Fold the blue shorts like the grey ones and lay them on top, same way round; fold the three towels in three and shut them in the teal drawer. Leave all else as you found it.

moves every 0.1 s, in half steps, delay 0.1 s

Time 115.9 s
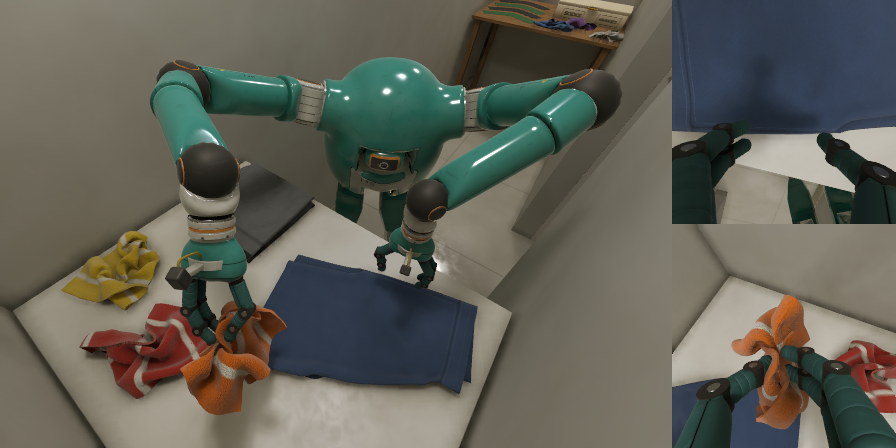C550 R457611290497583444402508517006t500482646i512505647m488504646e429569389 L538650340500600500408500539072t500545646i512456647m488456647e600558367

R538518458489502498500
R541520458491502496500
R543520459492502494500
R544520457493504493500
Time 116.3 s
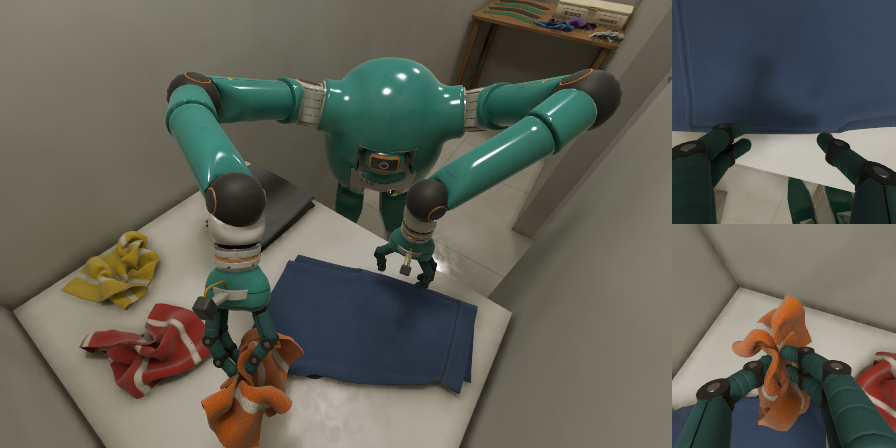C550 R466615281497579438402511518006t500482646i512505647m488504646e436572382 L538649340500600500408500539072t500545646i512456647m488456647e600558367

R547522457491504492500
R549524456491502492500
R550526455493502493500
R550526455493502493500
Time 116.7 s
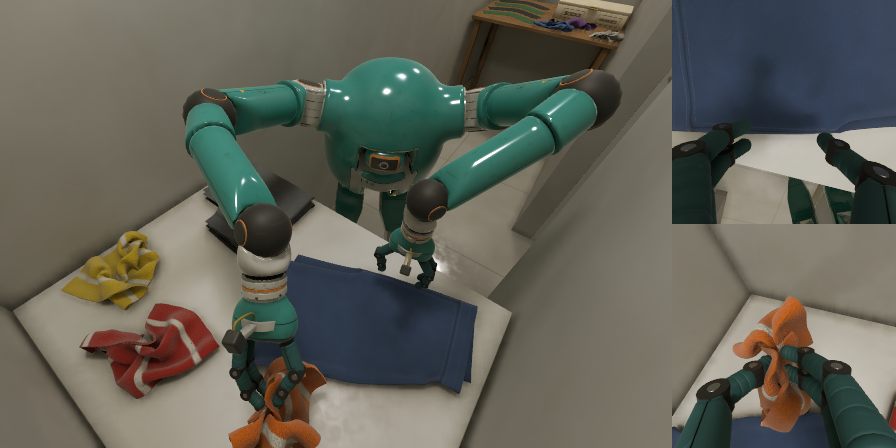C550 R476620271500575434404518520006t500482646i512505647m488504646e445576374 L538649340500600500408500539072t500545646i512456647m488456647e600558367

R550528459493502493500
R546530461493502493500
R544530464491502492500
R539530468491502492500e539522478
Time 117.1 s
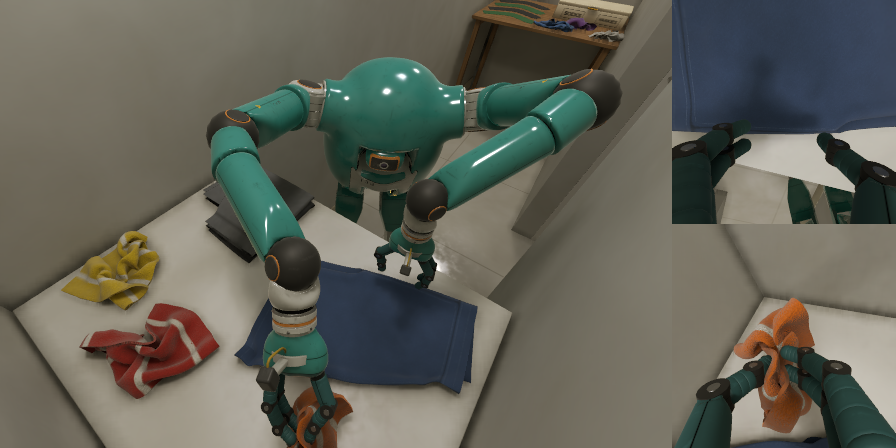C550 R487627261503572431405524521006t500482646i512504647m488504646e455583368 L538649340500600500408500539072t500545646i512456647m488456647e600558367

R536532472494502491500
R530532477493502493500
R525534481493502493500
R520536485496502495500
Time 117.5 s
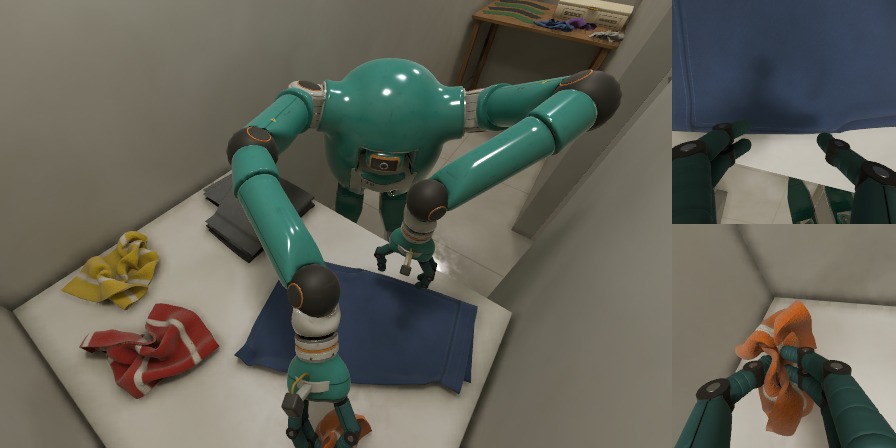C550 R494634255506568427407530521006t500482646i512504647m488504646e462588365 L538649340500600500408500539072t500545646i512456647m488456647e601559367

R517536490498502496500
R515540493501502496500
R512544496
R513548499502502497500
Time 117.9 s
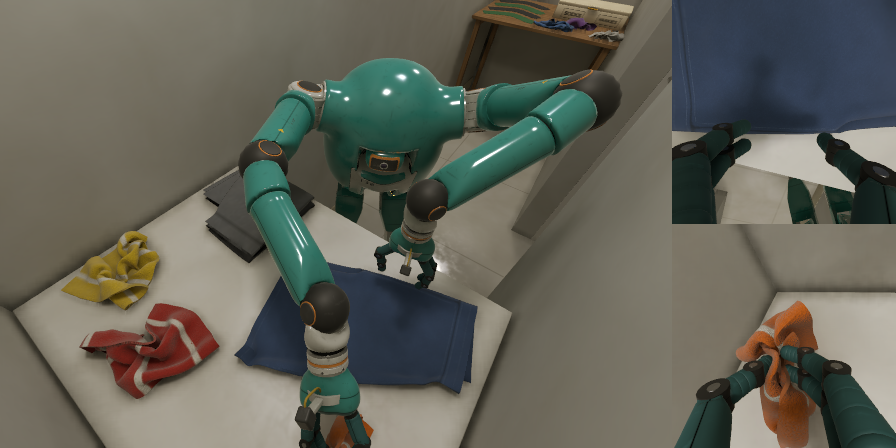C550 R498643253506568427408533523006t500482646i512504647m488504646e466594363 L538649340500600500408500539072t500545646i512456647m488456647e601559367

R510548500
R509548501502502497500
R506542502
R503526502
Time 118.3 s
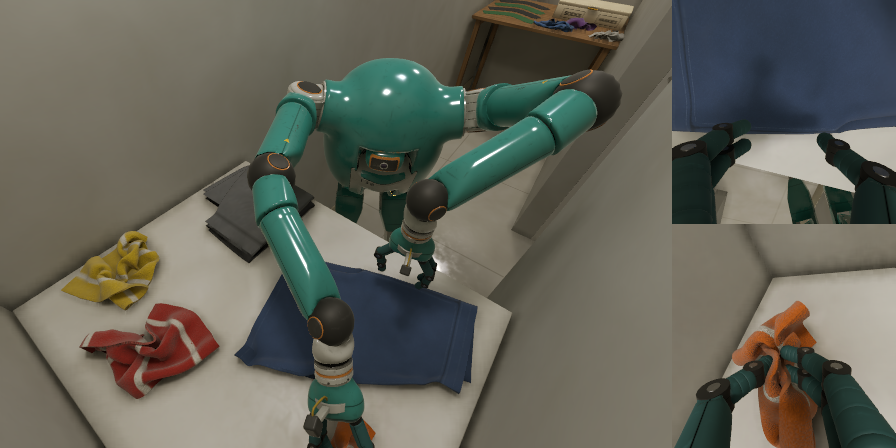C550 R500653253507569428409534524006t500482646i512504647m488504646e468600362 L538649340500600500408500539072t500545646i512456647m488456647e601559367

hold
hold
R500500500
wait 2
R500500500502500501500t500525487i500484491m500486492
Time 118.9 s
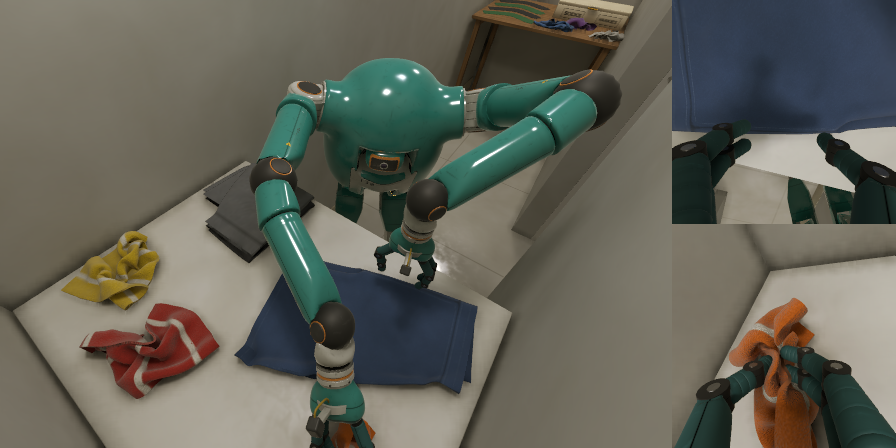C550 R500655253507569428409534524006t500482646i512504647m488504646e468600362 L538650340500600500408500539072t500545646i512456647m488456647e601559367

Rt500507496i500505498m500506499
Rt500486499i500521500m500522501
Rt500479500i500526500m500527501
Rt500477500i500530500m500531500
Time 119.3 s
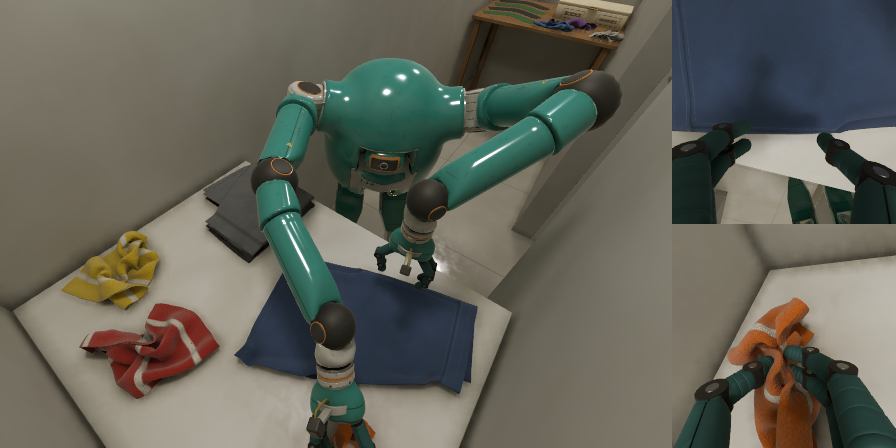C550 R500655253506570429409533525023t500476645i512516646m488516646e469600362 L538650340500600500408500539072t500545646i512456647m488456647e601559367

Rt500488500i500519500m500519500
Rt500497500i500509500m500508500
Rm500501500
hold
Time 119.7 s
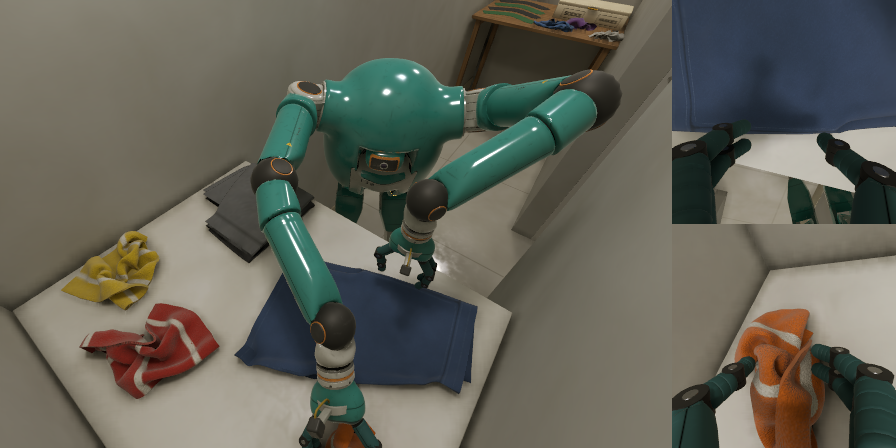C550 R500655253506570428409533525060t500461646i512538647m488538647e469600362 L538649340500600500408500539072t500545646i512456647m488456647e601559367

hold
hold
Ri500499500
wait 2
R501492503i500501500 L497500501500490500500t500495500i500505500m500505500
R499482504503500499500i500501500 L497500501500482500500e492490504
R498476506 L497498501500478500500t500495500i500505500m500505500
R498476506503500499500 L497498501502476501500t500493499i500505499m500505499
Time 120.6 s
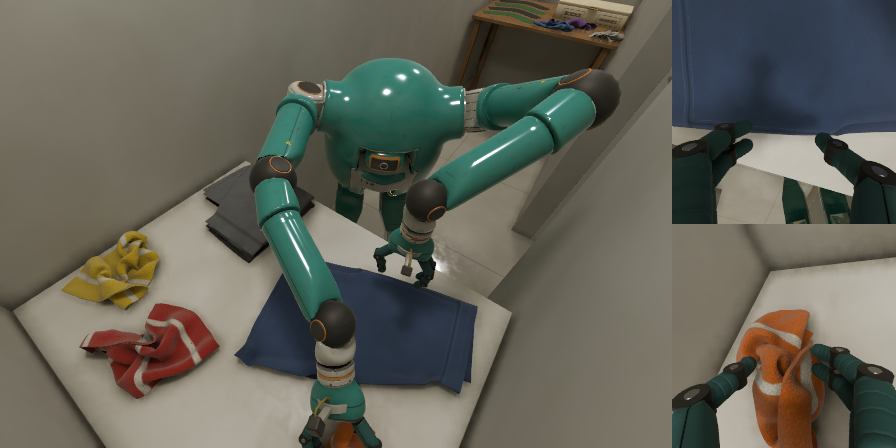C550 R500653254506570429409533525061t500461646i512538647m488538647e468598363 L538649340500600500405500531065t500541646i512460647m488460647e599557368

R498480506 L497498501502476501500t500499500i500501500m500501500
R500478507504500501500 L497498501500476500500
R500476507 L497498501500476500500
R500476507503502499500 L497498501500474500500e503508495
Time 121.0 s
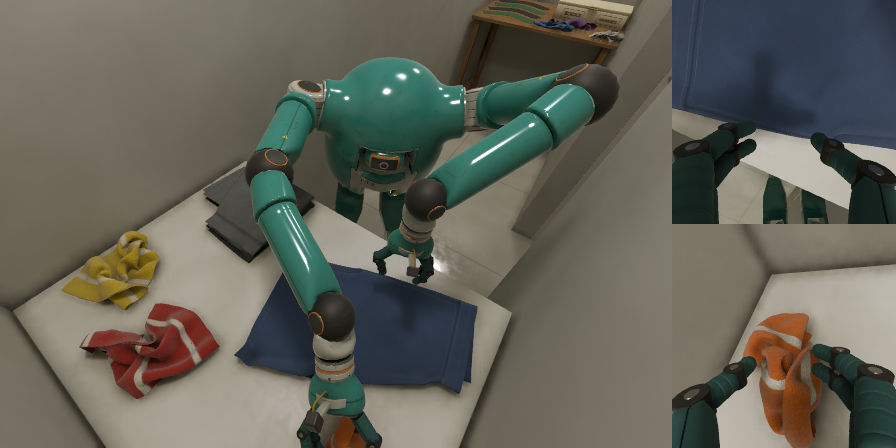C550 R500648256506572431409532526061t500461646i512538647m488538647e467594363 L537649341500600500401500512061t500539645i512462647m488461647e598556368

R499478509504502501500 L497498501500474500500
R499478509504500501500 L497500501500472500500
R499478509504500501500 L496498502500472500500
R498480511504500501500 L496498502500472500500
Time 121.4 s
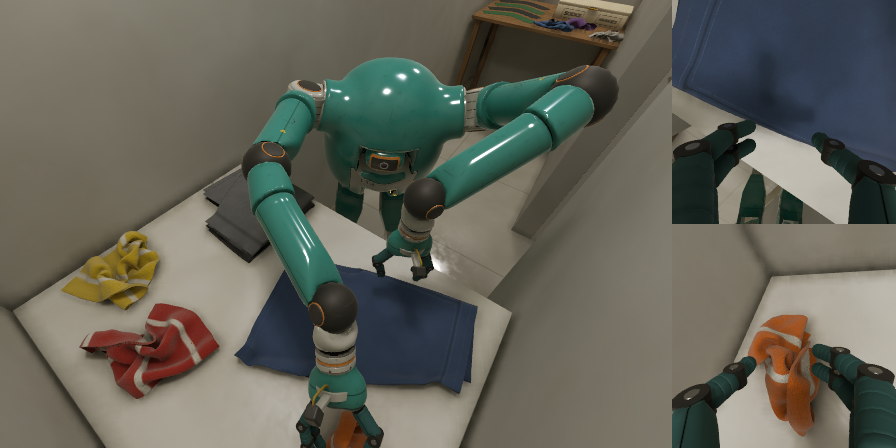C550 R500643258506574433409532527061t500461646i512538647m488538647e466591364 L536649341500600500400500491061t500539646i512461647m488461647e598557368

R499480512 L494500501500472500500e498502499
R499482512503500499500 L496500499500470500500
R499484512504500501500 L497500501502470501500e499504497
R499486512504500501500 L494498501502470501500
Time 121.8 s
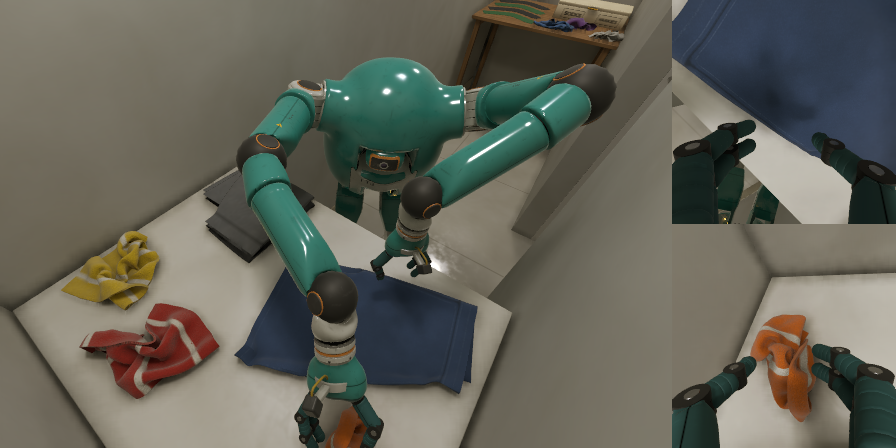C550 R500639260506576435409531528061t500461646i512538647m488538647e464588365 L535648341500600500405500469061t500539646i512461647m488461647e598557368

R499488512504500501500 L494500501500470500500
R499490512506500499500 L494500501500470500500
R498492513506500499500 L494500501500468500500e496502499
R500496514504500501500 L494500501500468500500e501508496
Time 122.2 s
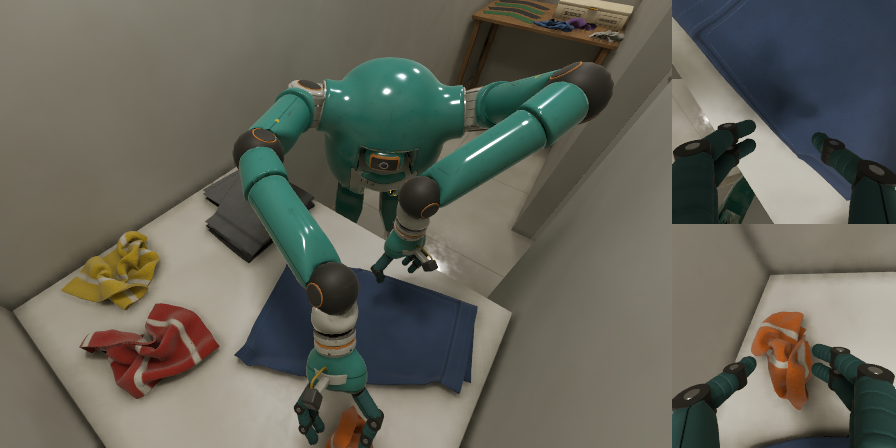C550 R500636263506578438409530529061t500461646i512538647m488538647e462586365 L534648341500600500415500448061t500539646i512461647m488461647e596556368

R500500514509500501500 L496500502500468500500
R498500513512502501500 L494498501500468500500
R499500516513502502500 L492500502502468501500
R500500517513500502500 L492500502502468501500
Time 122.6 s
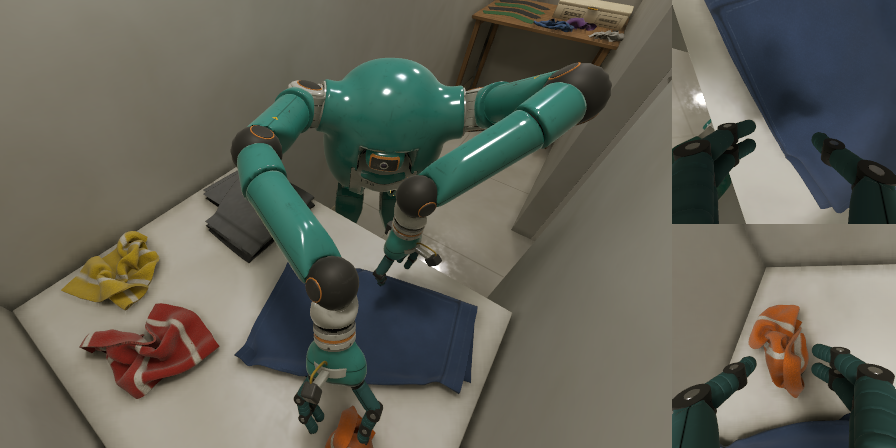C550 R499636266505582443409527531061t500461646i512538647m488538647e463585365 L533648341500600500430500428061t500539646i512461647m488461647e595556368

R502500518512500501500 L493500503500466500500e494502498
R502500518512500501500 L493500503500466500500
R501500520513500502500 L493502503501468498500e494504498
R501502520514500500500 L492500502501468498500
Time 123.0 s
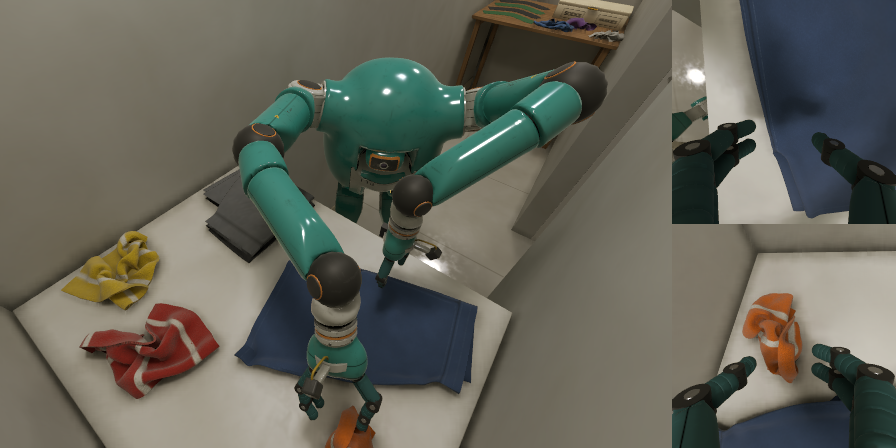C550 R500636271504587451409523533061t500461646i512538647m488538647e464584365 L531648342499600500451500413061t500539646i512461647m488461647e593556368

R501500520514500500500 L492502502500466500500
R500500522513500502500 L490500500499466502500e493500500
R500502522513500502500 L492502502500468500500e499508494
R501502520513500502500 L492502502502468501500
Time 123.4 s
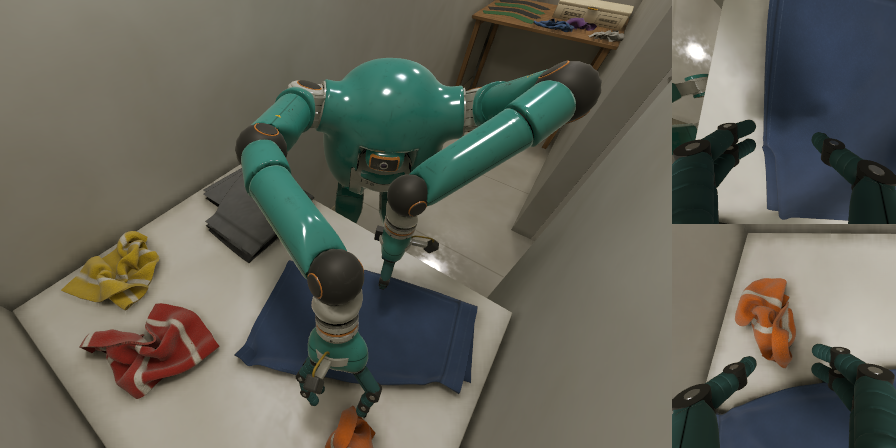C550 R500636276504592460408519535061t500461646i512538647m488538647e465583365 L529649342500600500475500403061t500539646i512461647m488461647e592557368

R502502518512500501500 L491500503502468501500
R502502518512500501500 L492500502500466500500
R499502519513500502500 L492502502500466500500
R500502517512500501500 L493502503500470500500e493500500
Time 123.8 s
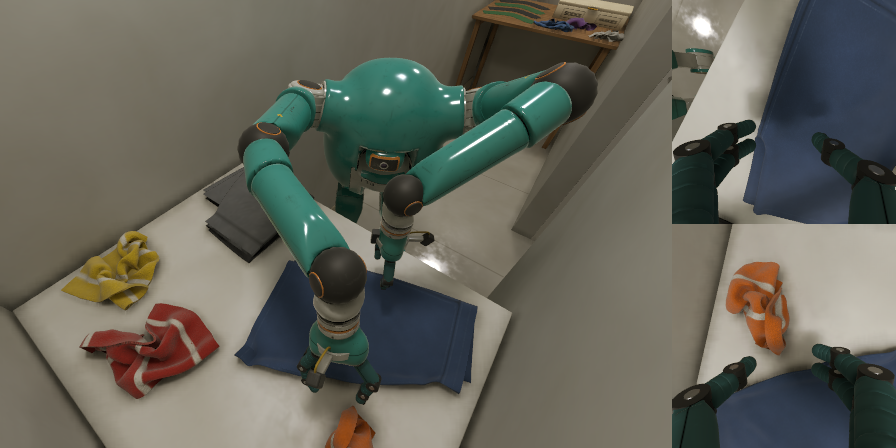C550 R500637280503595469408515537061t500461646i512538647m488538647e467583365 L527649343500600500500500400061t500539646i512461647m488461647e589556369

R500502510507500500500 L497500501500482500500
R501502503 L500500500
hold
hold
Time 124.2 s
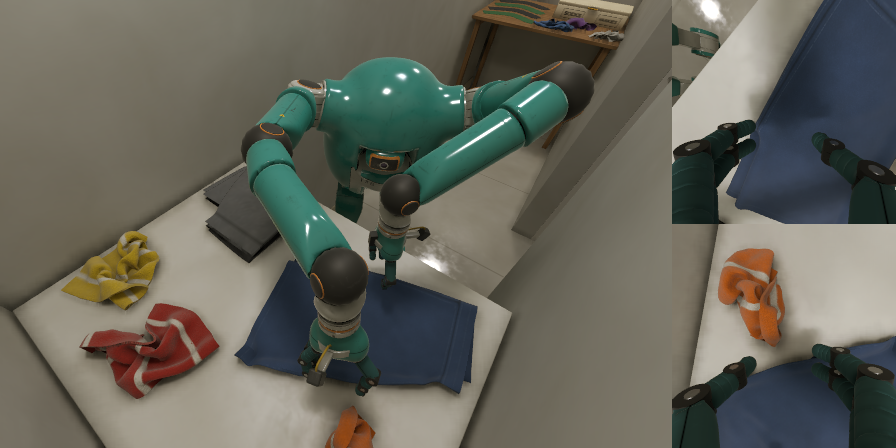C550 R500637282503596474408513537061t500461646i512538647m488538647e468584365 L527649343500600500511500401061t500539646i512461647m488461647e589556369

R498500506504502501500 L497500501501488498500
R498502513508502503500 L496502502501474498500
R501506516508500503500 L494502501500468500500e497504498
R503508517509500501500 L493502503502468501500
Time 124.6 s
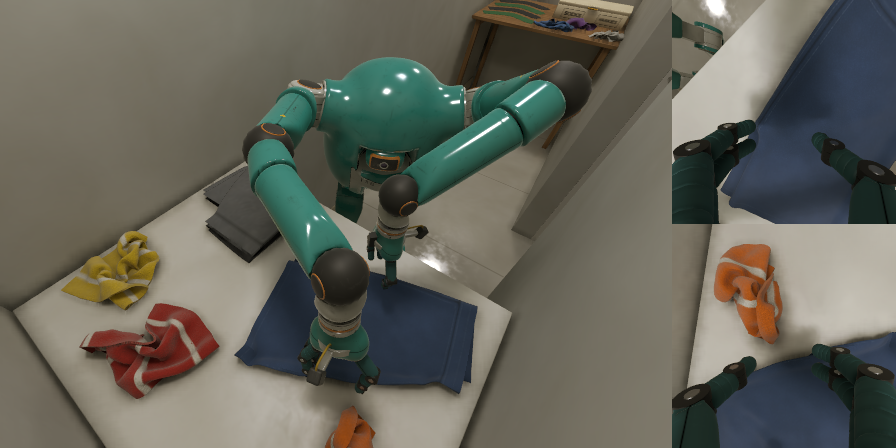C550 R500637284501597477408510538061t500461646i512538647m488538647e468583365 L526649343500600500524500403061t500539646i512461647m488461647e588556369

R501510516509500501500 L494504501502470501500e498506496
R501510516509500501500 L493502500500470500500
R501512516509500501500 L494502501500470500500
R501512513507500500500 L494502501500470500500
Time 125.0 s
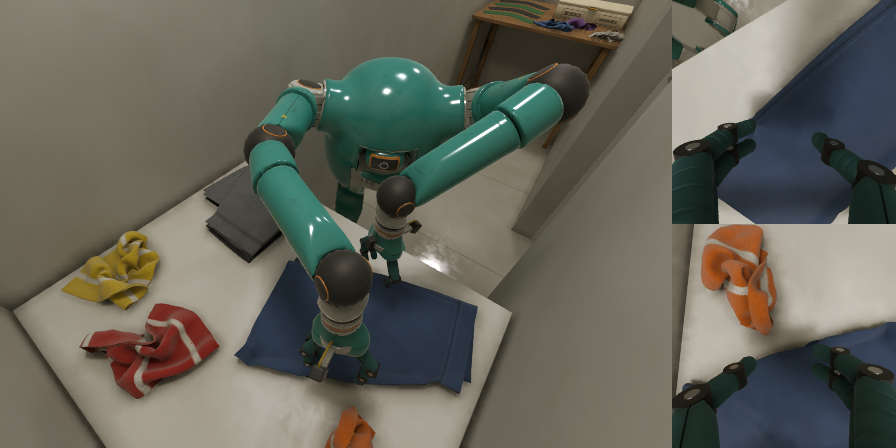C550 R500640288501599484408507539061t500461646i512538647m488538647e469584364 L525650343500600501546501411061t500539646i512461647m488461647e586556369

R501512513507500500500 L494504501502470501500e498504499
R503514514508500503500 L494504501502472501500e503512492
R503516514508500503500 L494504501502472501500
R501514513507500500500 L494502501500474500500
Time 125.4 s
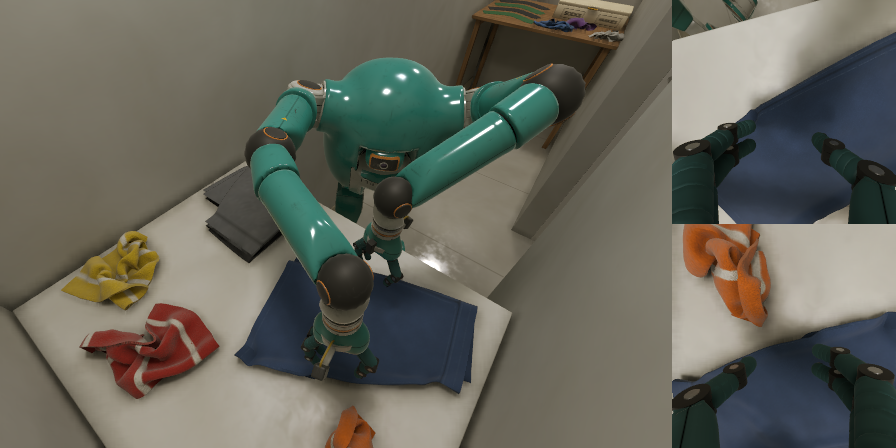C550 R501643291499599489408504539061t500461646i512538647m488538647e469586364 L524651343499600501565502424061t500539646i512461647m488461647e586558368

R501516513507502500500 L494504501500474500500
R502516511506502502500 L494504501500474500500
R502516511506500502500 L496504502502474501500
R500516510507500500500 L496504502502476501500e501506496
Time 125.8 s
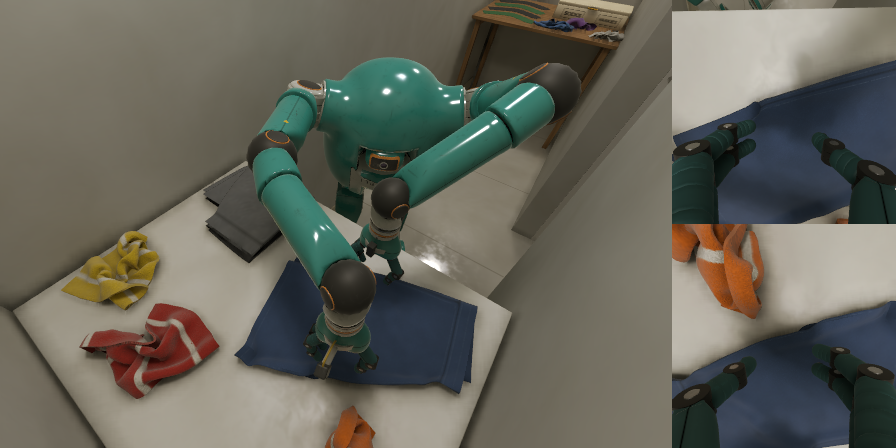C550 R501646294499600494408501540061t500461646i512538647m488538647e470587364 L522651344499600501579502439061t500539646i512461647m488461647e584557369

R500514510507500500500 L496504499500476500500e506512492
R503514509506500502500 L496504499500478500500
R503514509506500502500 L497504501500478500500
R500514510504500501500 L497502501500480500500
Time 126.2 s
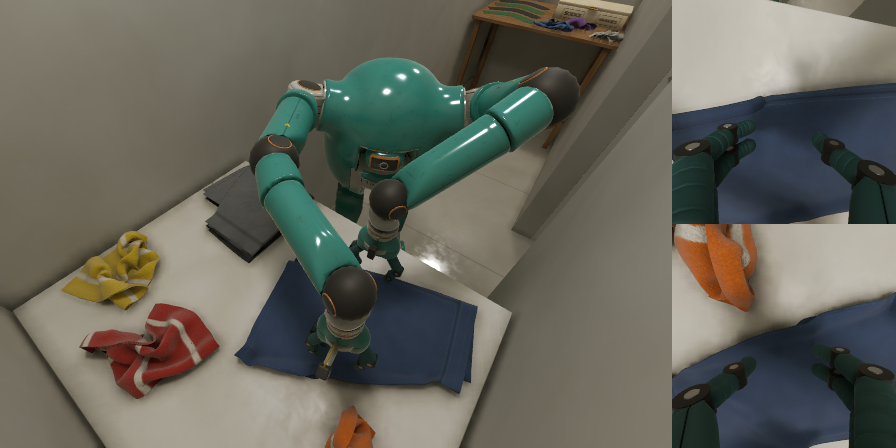C550 R501649296498600499408498540061t500461646i512538647m488538647e471589363 L521652344498600501589502454061t500539646i512461647m488461647e584558368

R498510506503500499500 L497502501502488501500
hold
L500500500
hold
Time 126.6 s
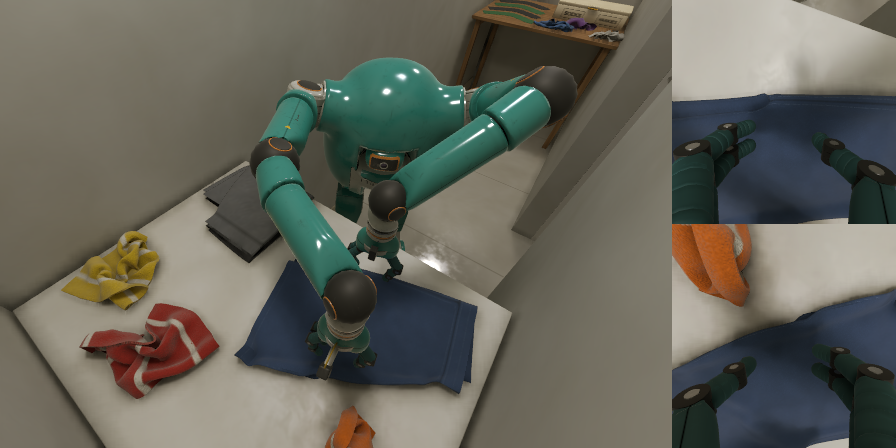C550 R501651297498600501408498540061t500461646i512538647m488538647e470590363 L521653344498600502592503461061t500539646i512461647m488461647e583558368

R500500500 L500500500
R500510500 L500510500
R499522497 L499522497498500499500
R499528497 L499530497
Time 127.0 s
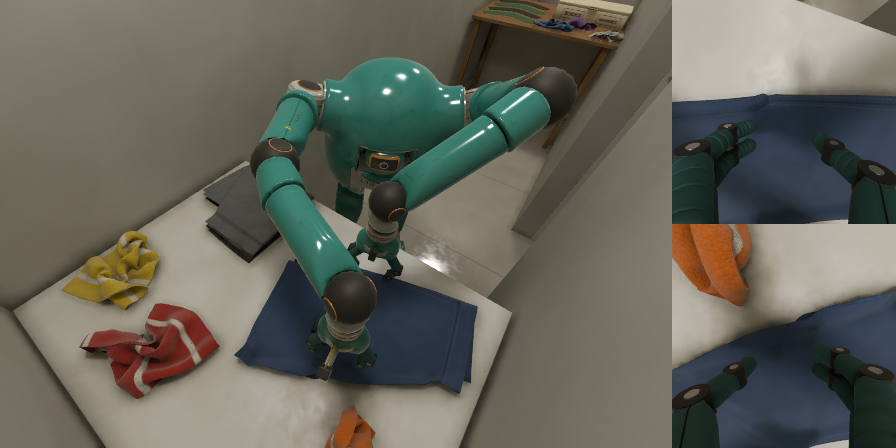C550 R501653297498600501408498540061t500461646i512538647m488538647e471591363 L521655344498600501592502461061t500539646i512461647m488461647e583559368

R499530497 L499532497
R499532497 L499532497
R499532497500498500500 L501530496
R499528497 L499528497
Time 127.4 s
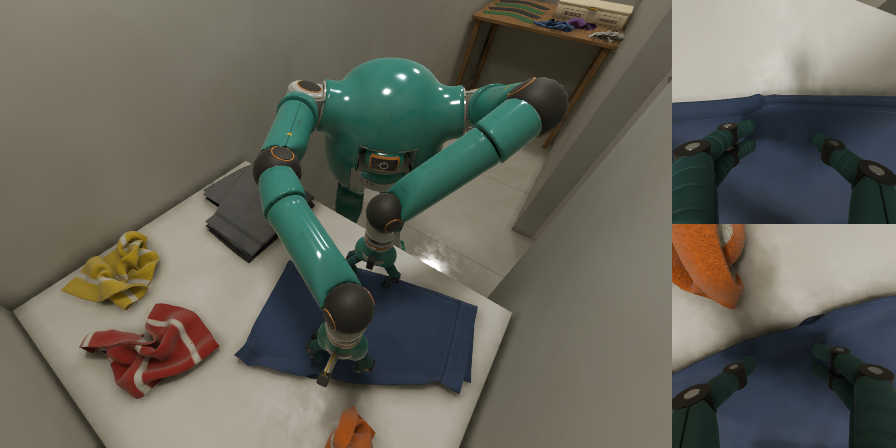C550 R501660296498600501408498539061t500461646i512538647m488538647e471595362 L521662343498600501592502461061t500539646i512461647m488461647e581563366

R499524497 L498524499
R498514499 L500514500
hold
hold
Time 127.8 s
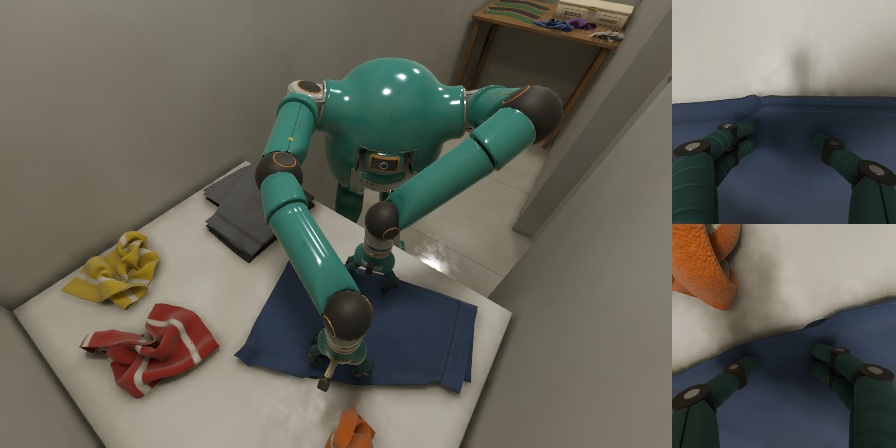C550 R501663296498600501408498539061t500461646i512538647m488538647e471597362 L521665343498600501592502461061t500539646i512461647m488461647e580564365

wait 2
R500504500 L500502500
R500506500 L500506500
R500508500 L500508500
R500508500 L501508498
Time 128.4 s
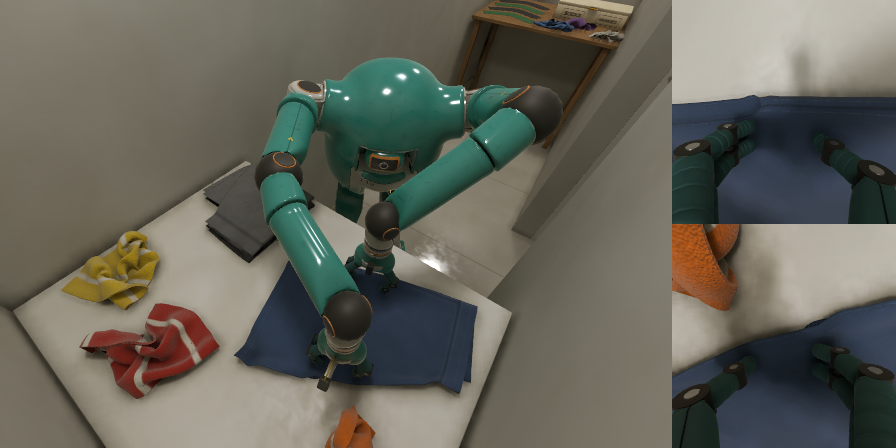C550 R501664296498600501408498539061t500461646i512538647m488538647e471597362 L521666343498600501592502461061t500539646i512461647m488461647e580565365

R500508500t500499500
L500506500
Lm500501500
R498510499 L500508500
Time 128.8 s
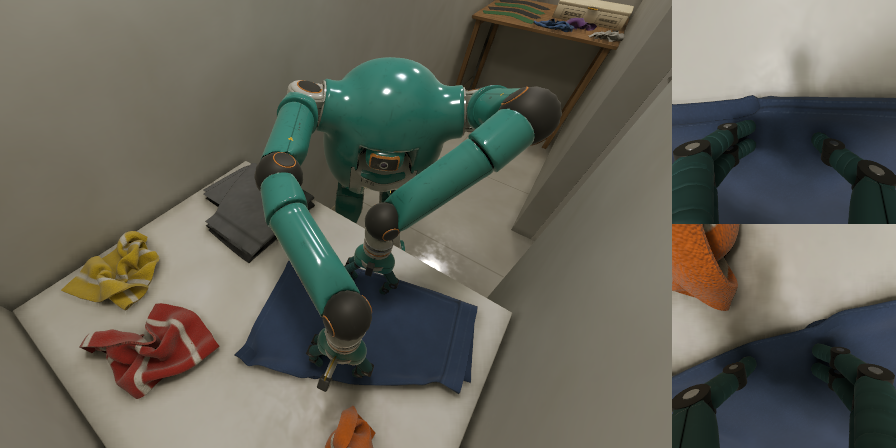C550 R501664296498600501408498539061t500461645i512539647m488538647e471597362 L521666343498600501592502461061t500539645i512461647m488461647e579565365

Rm500501500
hold
L501506498
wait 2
Ri500499500
R500508500 L500508500500500500500
Li500501500
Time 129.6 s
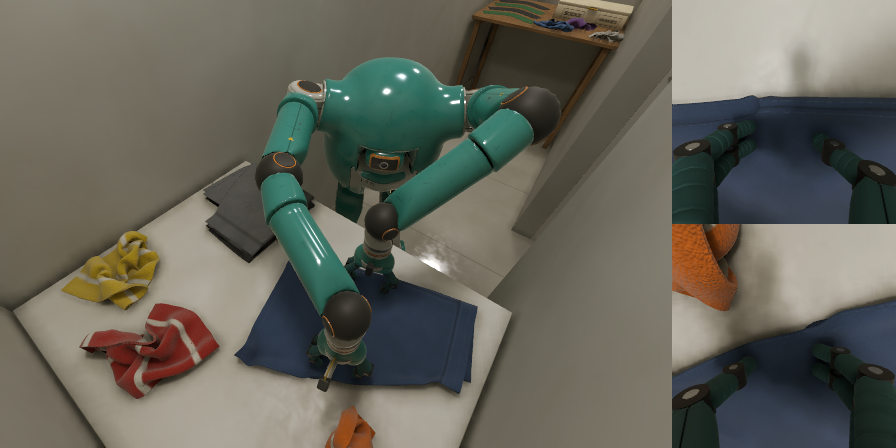C550 R501664296498600501408498539061t500461645i512538647m488538647e471597362 L521666343499600500592501461061t500539645i512461647m488461647e579565365

hold
Rt500499501
hold
R498510499
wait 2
Rt500505500i500495500m500495500 Lt500495500i500505500m500505500
hold
Rt500505500i500495500 L501508498i500505500m500505500
R499508502t500505500i500495500m500495500 Lt500495500i500505500m500505500
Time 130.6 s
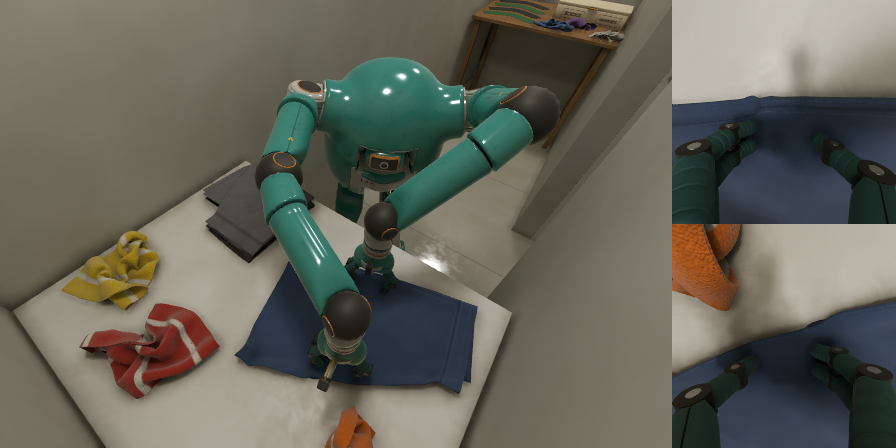C550 R501664296499600501408499539056t500463646i512536647m488536647e471597362 L521666343499600500592501461056t500538645i512465647m488464647e579565365

Rt500505500i500495500m500495500 Lt500495500i500505500m500505500
R497510501t500505500i500495500m500495500 Li500505500m500505500
Rt500506500i500495500m500495500 Lt500495500i500505500m500505500
Ri500494500m500495500 Lt500495500i500505500m500505500
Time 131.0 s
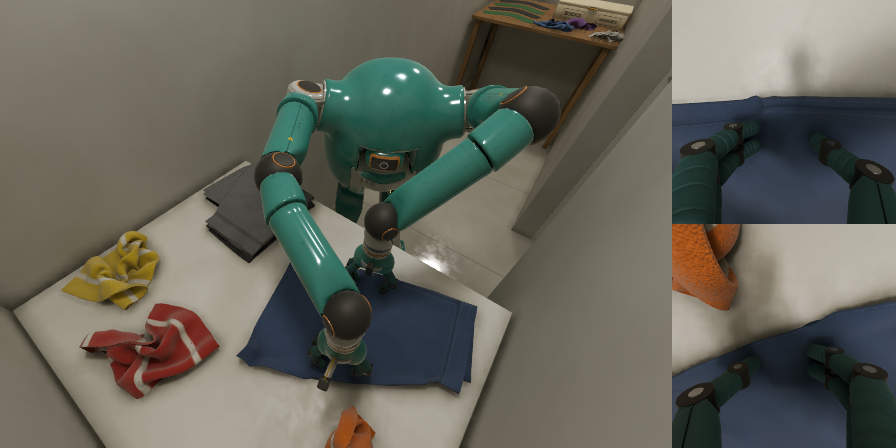C550 R501664296499600500408498539050t500466646i512532647m488532647e471597362 L521666343499600500592501461050t500535645i512468647m488468647e579565365

Rt500506500i500494500m500495500 L500506500t500495500i500505500m500505500
Rt500506500i500494500m500495500 L500508500t500499500i500506500m500505500
Ri500494500m500495500 Lt500501500m500505500
Rt500506500i500494500m500495500 Li500506500m500506500
